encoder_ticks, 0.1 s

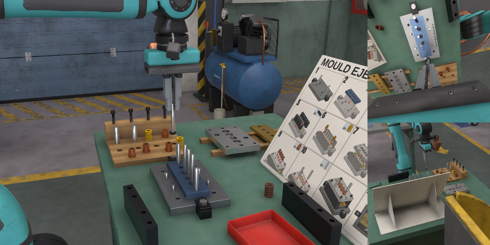R joints -10 -27 121 1 87 -81, 372 58 179, -1 1 -100, -100 -1 0, 6. Camera 170 -744 431, 26 91 -34, 96 -27 -1
1932,1736,3421,2055,3037,1130,6

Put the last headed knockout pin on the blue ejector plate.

1972,1748,3450,2047,2995,1090,0
